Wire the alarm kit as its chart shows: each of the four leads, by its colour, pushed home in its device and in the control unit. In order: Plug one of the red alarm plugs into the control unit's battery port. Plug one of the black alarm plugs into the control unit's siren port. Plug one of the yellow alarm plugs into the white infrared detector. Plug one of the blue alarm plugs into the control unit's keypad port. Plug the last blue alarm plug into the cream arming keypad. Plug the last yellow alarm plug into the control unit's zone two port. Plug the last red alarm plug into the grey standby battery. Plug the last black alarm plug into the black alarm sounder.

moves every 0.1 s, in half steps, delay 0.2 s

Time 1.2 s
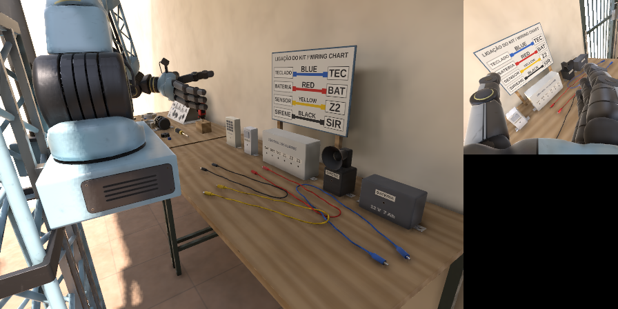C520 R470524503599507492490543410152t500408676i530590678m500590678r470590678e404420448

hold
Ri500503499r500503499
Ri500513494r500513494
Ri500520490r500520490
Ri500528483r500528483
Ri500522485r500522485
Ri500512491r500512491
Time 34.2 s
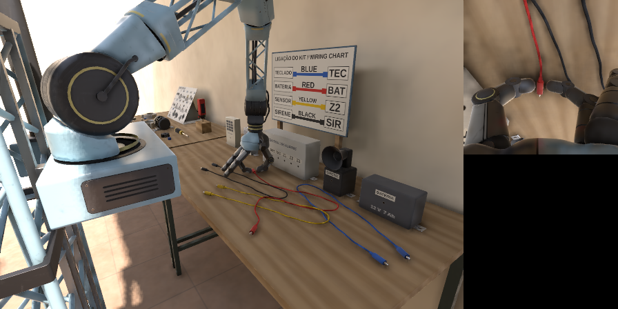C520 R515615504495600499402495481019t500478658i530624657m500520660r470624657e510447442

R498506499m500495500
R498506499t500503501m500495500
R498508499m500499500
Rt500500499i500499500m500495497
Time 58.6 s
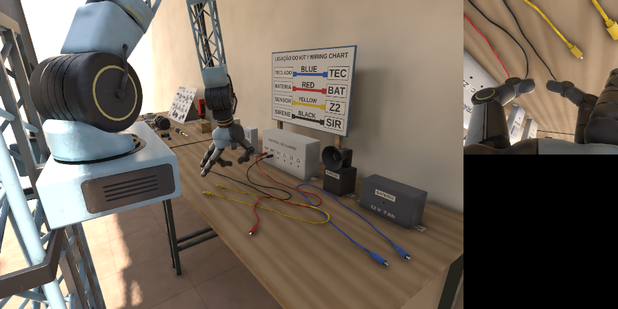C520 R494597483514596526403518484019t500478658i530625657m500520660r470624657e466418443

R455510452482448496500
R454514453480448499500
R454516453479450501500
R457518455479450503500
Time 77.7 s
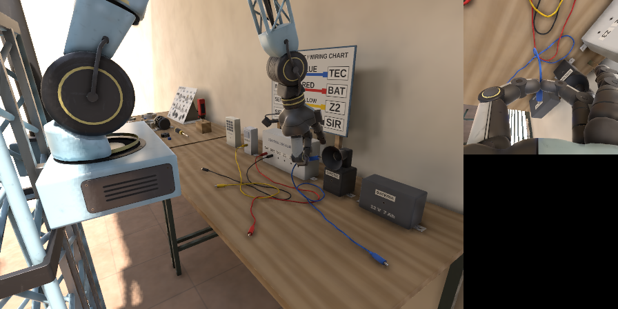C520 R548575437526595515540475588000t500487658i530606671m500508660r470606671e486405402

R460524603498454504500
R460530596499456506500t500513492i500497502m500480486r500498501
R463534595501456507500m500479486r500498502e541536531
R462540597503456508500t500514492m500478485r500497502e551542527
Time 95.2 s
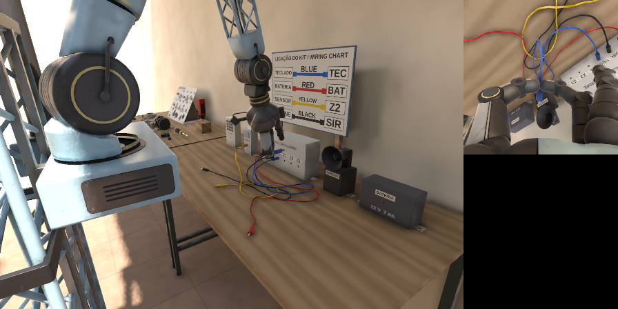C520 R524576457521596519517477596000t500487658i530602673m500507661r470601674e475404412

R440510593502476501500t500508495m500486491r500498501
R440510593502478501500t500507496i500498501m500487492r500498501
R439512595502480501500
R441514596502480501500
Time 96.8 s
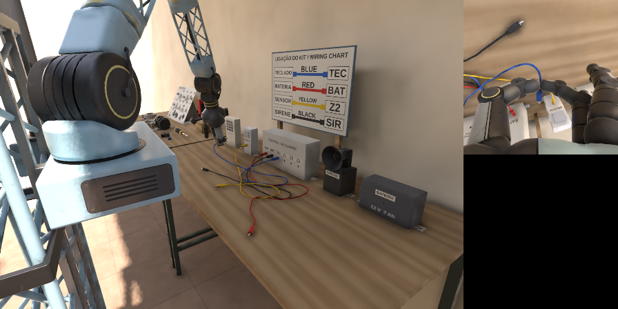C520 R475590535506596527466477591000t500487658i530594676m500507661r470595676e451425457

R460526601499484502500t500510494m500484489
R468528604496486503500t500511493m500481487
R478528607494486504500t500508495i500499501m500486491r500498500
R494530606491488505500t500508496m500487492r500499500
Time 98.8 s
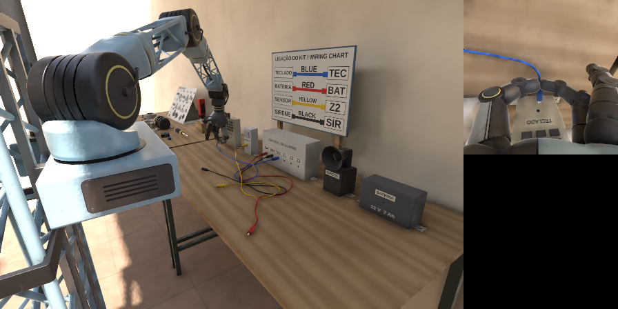C520 R474607593496599514446486583000t500487658i530594677m500507661r470593676e455477487

R520500510
R513504506
R511506505
R509502504
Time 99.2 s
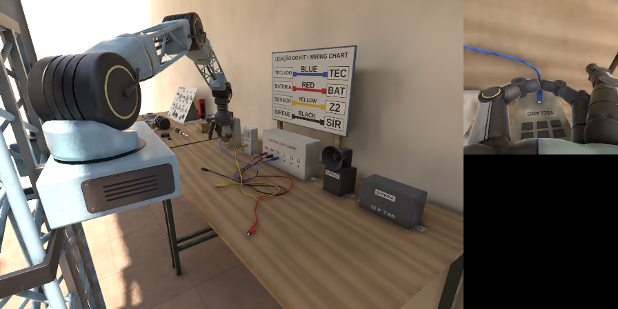C520 R479606596496599513446486583000t500487658i530594677m500507661r470593676e458480488

R509498504t500509495i500501499m500485491r500501500
R506492505503498499500t500510494m500483489
R508488506504498497500t500512493m500481487
R510484507504498495500t500513492m500478485
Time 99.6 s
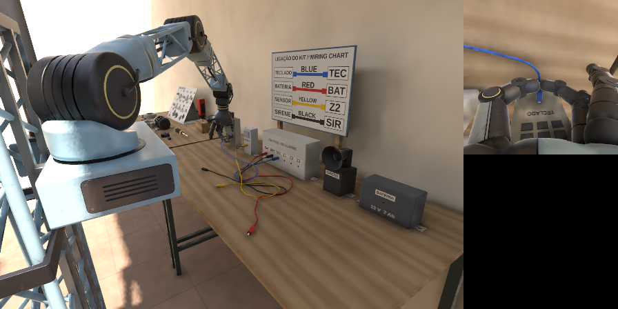C520 R479606596496599513446486583000t500487658i530594677m500507661r470594676e458482488

R513484506504500495500t500515490m500476483
R514486507t500517489m500474480
R518488509
R519490511m500473480
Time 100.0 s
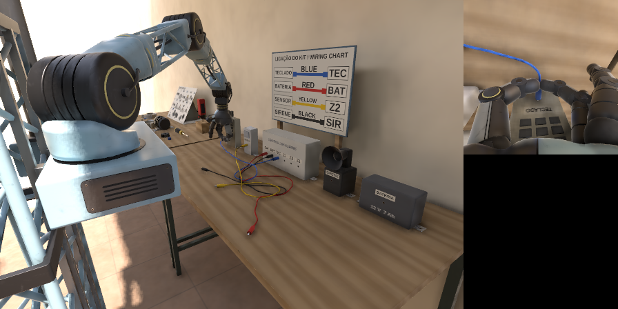C520 R480605597498599516445486582000t500487659i530594676m500507662r470594676e458480488

R519492511
hold
hold
hold
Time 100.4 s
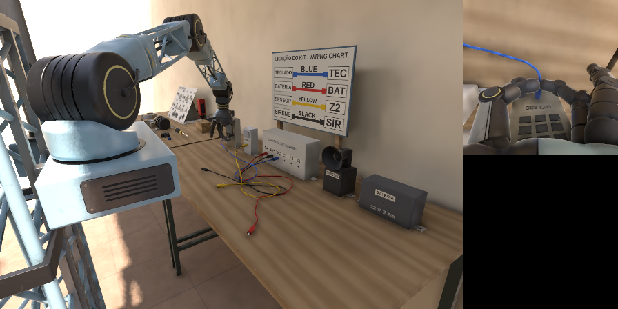C520 R480604598497599515445486582000t500487659i530594676m500507662r470594676e458481488

R506494501
R497496496
hold
R496496498
hold
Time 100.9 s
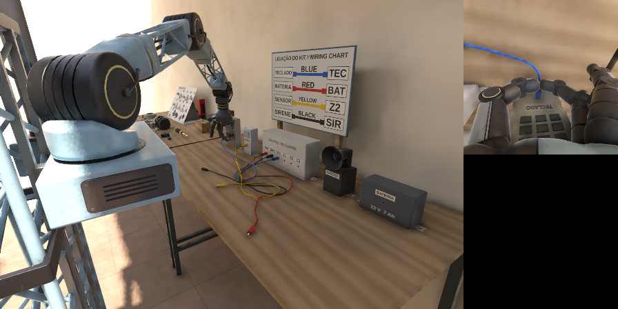C520 R480604597498599516445486582000t500487659i530594676m500507662r470594676e458480488

R498496499
hold
hold
Rt500516489i500503499m500476482r500503499
R498496499t500506494i500513494m500490490r500513493
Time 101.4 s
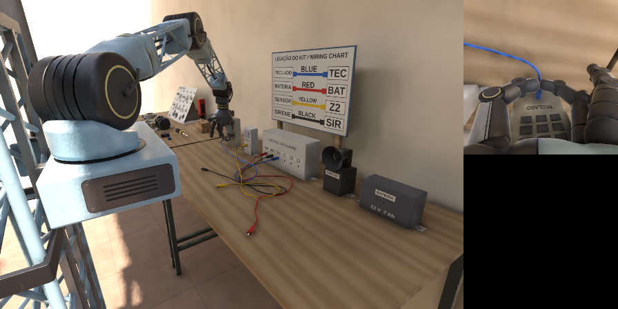C520 R480604597498599516445486582000t500487659i530594676m500507662r470594676e458479488

R500496500t500495498i500522487m500507497r500524486
Rt500491500i500521486m500513498r500521487
Rt500490500i500516489m500515499r500515489
R501500498t500493500i500510492m500510501r500510492
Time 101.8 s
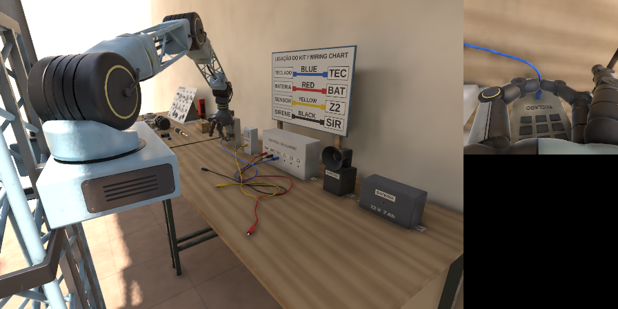C520 R480604597498599516445486582000t500486658i530606671m500508660r470606670e458480488

Rt500497499i500506495m500504500
Ri500502498
Ri500505496m500499500
R501500498
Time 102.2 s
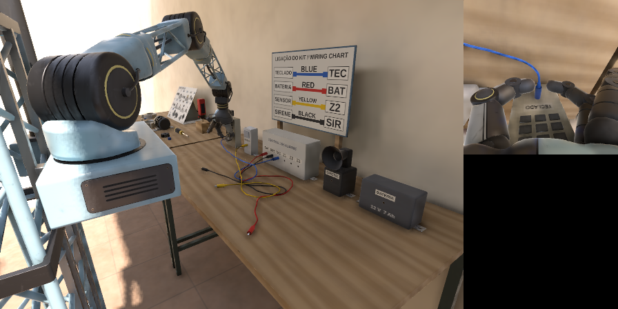C520 R480604597498599516445485582020t500477658i530621660m500521660r470624657e458479488

Ri500503497
hold
R501498498
hold
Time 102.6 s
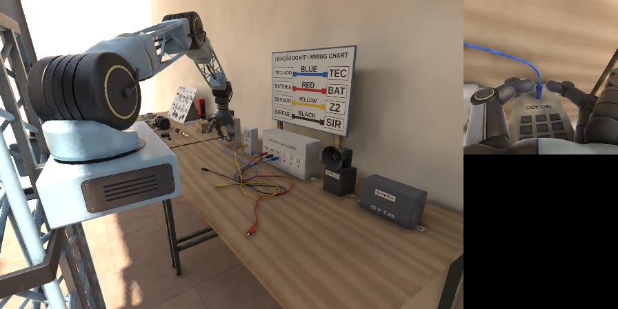C520 R480604597498599516445485582020t500477657i530625657m500520660r470625657e458479487

R495494496
R486486489
R477478478501496498500
R476474466502490496500
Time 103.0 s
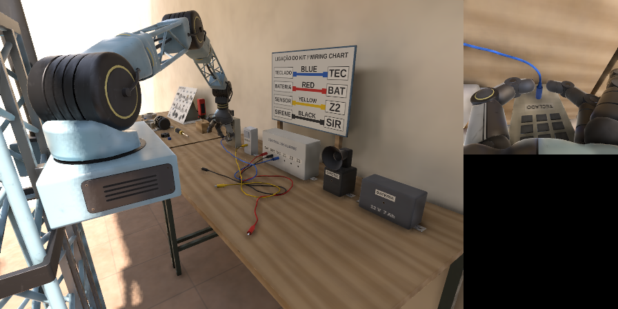C520 R480604597498599516445485582019t500477657i530624657m500520660r470625657e458479487

R480478455504482495500
R488482447505474494500
R495488437507466490500e499426466
R497490428510458485500
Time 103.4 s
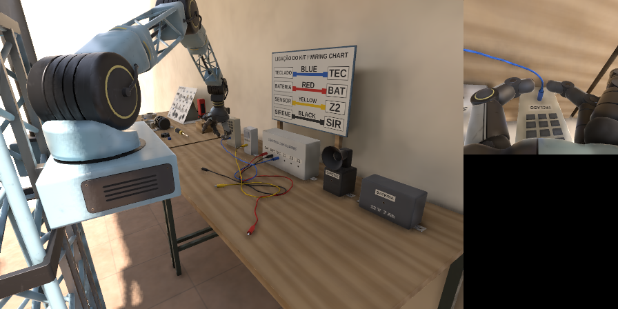C520 R476599590499598519438485577019t500477657i530624657m500520660r470625657e456467484

R501492420510452483500
R502494417509452482500
R506496419507452481500
R502498421508452479500
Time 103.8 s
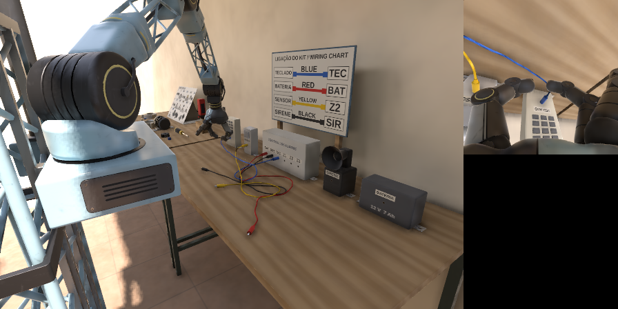C520 R475597575503596526416488553019t500477657i530624657m500520660r470625657e457452476

R503496419505450480500
R506498419501450479500
R508498419499452479500
R505500420499452479500
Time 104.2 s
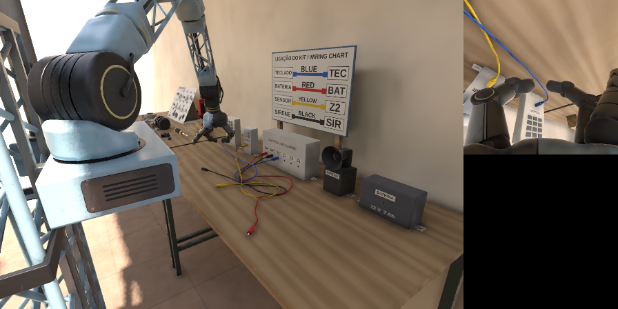C520 R476597559507594533402500520019t500477657i530624657m500520660r470625657e460440467

R506498419498452481500
R506500419496452480500
R507500421493452481500
R505502420492452480500
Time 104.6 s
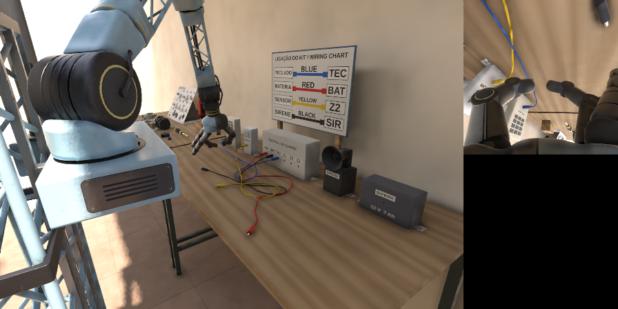C520 R478596542509593535402515485019t500477657i530624657m500520660r470625657e460432461

R508500419489450481500
R506502419488450483500
R507502421487452485500
R508504419486452487500
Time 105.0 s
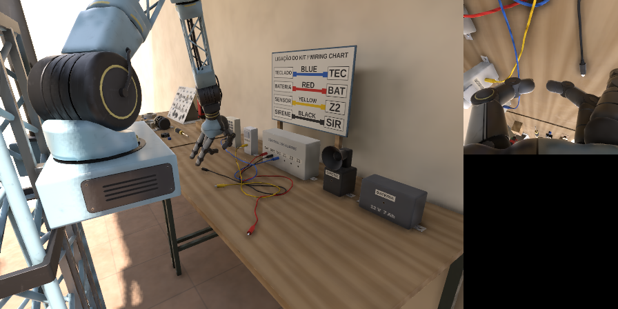C520 R479597526509594533417525451019t500477657i530624657m500520660r470625657e458427456

R507506421485452486500
R507506421484450488500
R504510422482450491500
R508510424481452493500
